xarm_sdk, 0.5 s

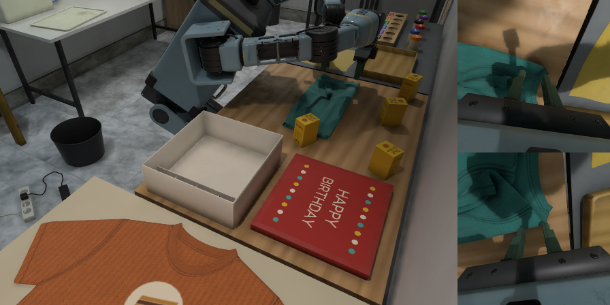R 595 29 60, 0 -1 -100, 34 94 -1, 32. L 468 79 59, 3 -1 -100, 34 94 0, 32. Base. Camera 341 -1284 683, -16 75 -64, 98 20 0
right.set_servo_cartesian([595.4, 29.5, 59.5, -179.7, 0.1, 160.1])
right.set_gripper_position(251)
left.set_servo_cartesian([468.3, 79.1, 59.5, 180.0, 2.0, 160.4])
left.set_gripper_position(247)
base.move(0.0, 0.0, 0.0)

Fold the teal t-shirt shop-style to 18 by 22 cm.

right.set_servo_cartesian([597.0, 31.8, 57.5, -179.7, 0.1, 161.1])
left.set_servo_cartesian([468.7, 78.5, 57.7, 180.0, 2.1, 161.4])
base.move(0.0, -0.1, 0.0)
